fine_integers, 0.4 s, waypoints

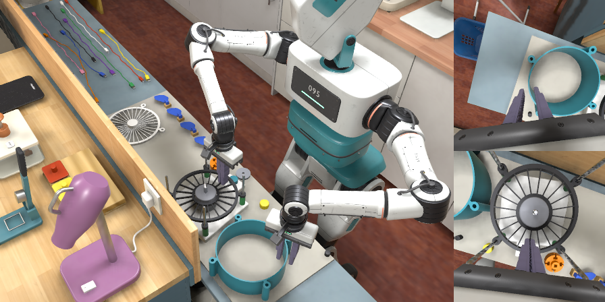R 429 -79 84, 0 0 -100, 17 -99 0, 2. L 466 278 119, 0 0 -100, 47 -88 0, 26. Base. Camera 1010 739 1272, -41 -56 -72, -81 58 1
42925,-7926,8372,-31281,-2707,17,178,46608,27839,11906,30482,7530,-9,2567,0,0,0

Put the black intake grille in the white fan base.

42924,-7935,8207,-31323,-2711,-103,1278,46598,27831,11936,30480,7532,-10,2567,-17,0,0
